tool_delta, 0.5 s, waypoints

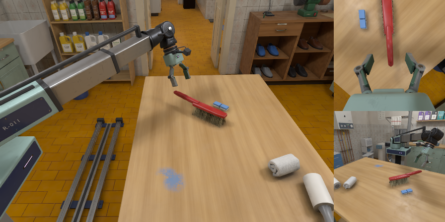R 54 473 868, 32 90 -29, -68 0 -74, 80. Base. Camera 611, -2 59 80, 100 3 0

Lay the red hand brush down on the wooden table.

R500500488500500500500 B500500500
